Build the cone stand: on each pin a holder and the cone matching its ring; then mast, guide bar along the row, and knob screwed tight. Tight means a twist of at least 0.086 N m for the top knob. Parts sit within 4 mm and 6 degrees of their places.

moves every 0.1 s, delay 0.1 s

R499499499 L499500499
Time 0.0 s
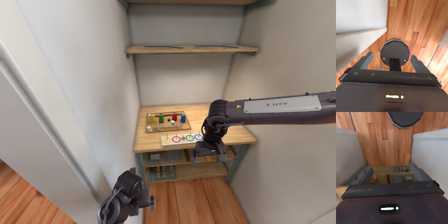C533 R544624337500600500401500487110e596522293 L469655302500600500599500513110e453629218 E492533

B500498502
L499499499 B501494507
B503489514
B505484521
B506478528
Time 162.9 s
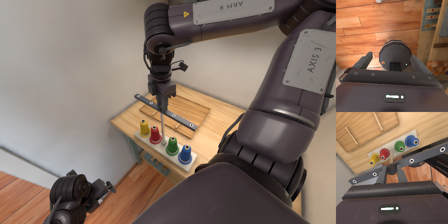C545 R495582342500600501549501413027e566500320 L432651273500600500573500568110e467624196 E457545

R500500498499551499500
R501500498499551499500
R501500498499551500500e498499500
R500500498500551500500e497495497
R500500498500551500500
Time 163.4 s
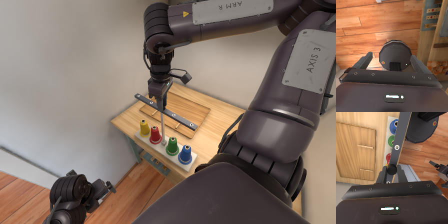C545 R495582342500600500455500411027e566500320 L432651273500600500573500568110e467624196 E457545

R500500498500551500500
R500500499499548500510
R500500499499529500500
R500500498500510500500
hold
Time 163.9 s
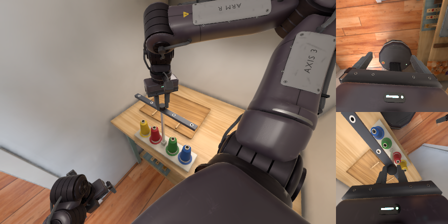C545 R495582342500600500406500465027e567501322 L432651273500600499573500568110e467624196 E457545

hold
hold
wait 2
R500499498500478500500
R500499498500457500500
R500499498500450500500
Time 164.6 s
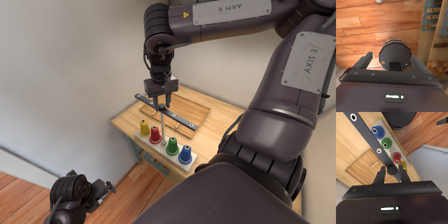C545 R495583342500600500412500453037e567501321 L432651273500600499573500568110e467624196 E457545

R500498498500449500500
R500498499500449500500
R500499499501449500500
R500500499500449501500
R500499498500449501500
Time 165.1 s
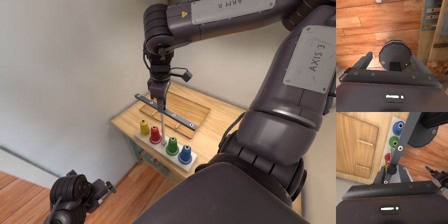C545 R495583342500600500488500401037e565497318 L432651273500600499573500568110e467624196 E457545

R500499498501449500500e498501501
R500499498501449500500
R500499499500449500500e498498500
R500499499500449500500e499501503
R500499498500449500500
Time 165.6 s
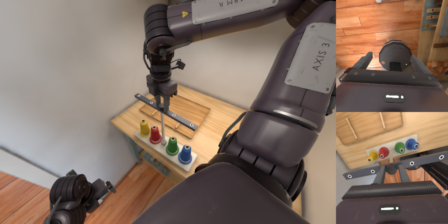C545 R495582342500600500576500435037e565496317 L432650273500600500573500568110e467624196 E457545

R500499498500449500500e498498498
R500499498500449501500e500502503
R500499498500449501500
R500499499501449500500e498498499
R500499499501449500500e498502503
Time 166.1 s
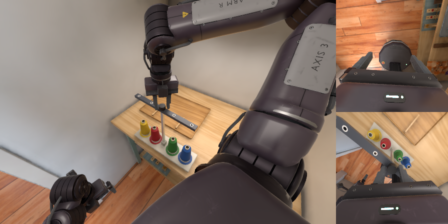C545 R495583342500600499597500526037e565496317 L432651273500600500573500568110e467624196 E457545

R500499498500449500500
R500499498500449500500e498498499
R500499498500449500500e499503503
R500499499500449501500
R500499499500449501500e498497498
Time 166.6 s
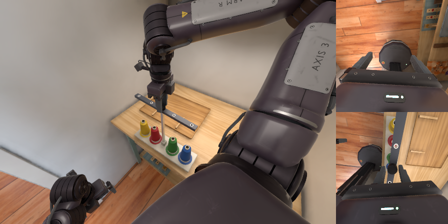C545 R495582342500600500533500595037e565496317 L432651273500600499573500568110e467624196 E457545

R500499498500449500500e498500503
R500499498500449500500
R500499499500449500500e498498499
R500499498501449500500e499502503
R500499498500449500500
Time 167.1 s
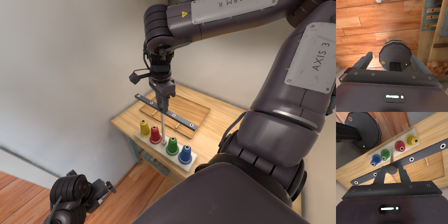C545 R495582342500600500433500574037e565496317 L432651273500600500573500568110e467624196 E457545

R500499499500449500500
R500499499500453501483
R500499498500471500500e498498498
R500499498500490500500
hold
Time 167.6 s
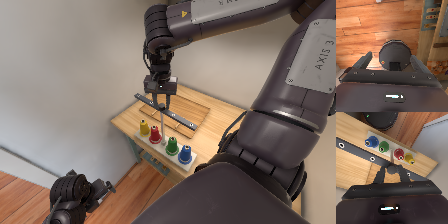C545 R495582342500600500400500510037e564494315 L432651273500600499573500568110e467624196 E457545

hold
R500499498
hold
R500499498500500500490
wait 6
R500499498500522500500
R500499498500543500500
